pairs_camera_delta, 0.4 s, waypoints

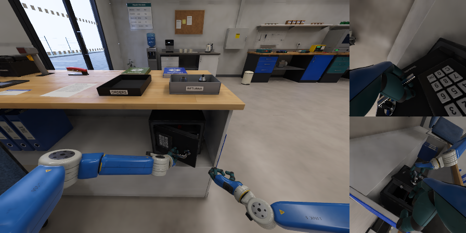R 235 268 592, 26 -24 93, -96 -15 23, 23, tips 16 20 106, 16 74 108, 6 43 74. L 2 207 710, 35 -48 80, -15 -88 -46, 8, tips 15 -36 125, 21 -58 125, 4 -59 126. Base. Head 0 32. Camera 1111, 0 -85 -53

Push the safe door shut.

R: position x=+0 y=+0 z=+0 rotation rx=+0.0 ry=+0.0 rz=-0.1 thumb thumb_x=+0 thumb_y=+0 thumb_z=+0 index index_x=+0 index_y=+1 index_z=+0 middle middle_x=+0 middle_y=+0 middle_z=+0 | L: position x=+17 y=-18 z=+29 rotation rx=+0.0 ry=-12.1 rz=-7.5 grip=+1 thumb thumb_x=+0 thumb_y=+0 thumb_z=+0 index index_x=+0 index_y=+0 index_z=+0 middle middle_x=+0 middle_y=-2 middle_z=+1 | base forward=+0 left=+0 turn_left=+0.0
